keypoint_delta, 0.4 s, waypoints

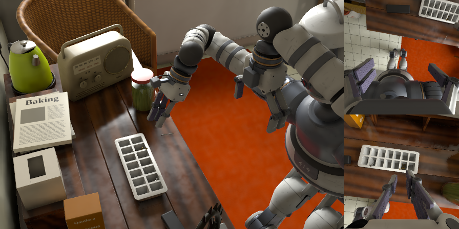R -36 795 856, -41 89 -20, -47 -1 88, 22. L 202 601 672, 0 100 0, -52 0 85, 120. Camera 930, 1 67 74, 100 -1 0

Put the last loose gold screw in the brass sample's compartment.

done
